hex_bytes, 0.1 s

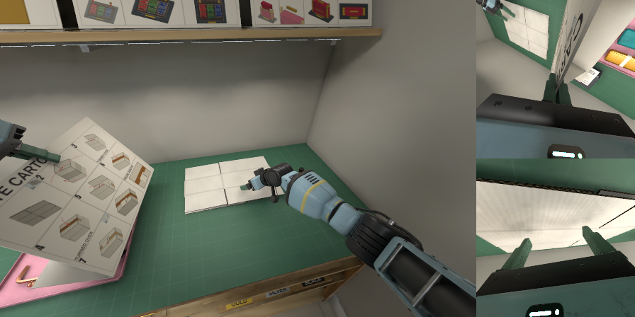R 63 581 555, -41 74 53, -79 0 -61, 100. L -482 284 354, 40 80 45, -86 50 -12, 3. Base. Camera 624, 0 62 78, 100 0 0

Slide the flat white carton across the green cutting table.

83B80984480080080017E800800800800800800FFF800800800
